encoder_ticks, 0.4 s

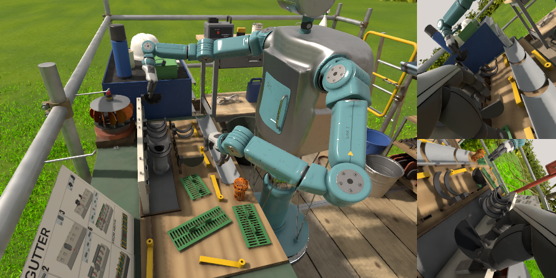R joints 75 35 -38 32 92 -93 -112, 602 -358 943, 26 10 -96, -12 99 7, 0, tips 17 40 124, 18 53 125, 6 45 63. L joints 36 51 -44 118 83 -53 -35, 400 117 903, 6 -25 -97, -23 94 -26, 63, tips 15 -7 125, 21 -86 125, 4 -86 125. Torso joints 312. Base. Camera 616 786 1456, -22 -79 -57, -97 25 4
2898,2443,1611,2409,3091,992,772,0,17,40,124,18,53,125,6,45,63,2457,2631,1542,3389,2996,1450,1655,63,15,-7,125,21,-86,125,4,-86,125,312,0,0,2048

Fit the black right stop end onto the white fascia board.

2893,2435,1611,2387,3087,1001,753,0,18,53,119,19,39,119,6,45,62,2457,2631,1542,3389,2996,1450,1655,64,15,-7,125,21,-86,125,4,-86,125,312,0,0,2048
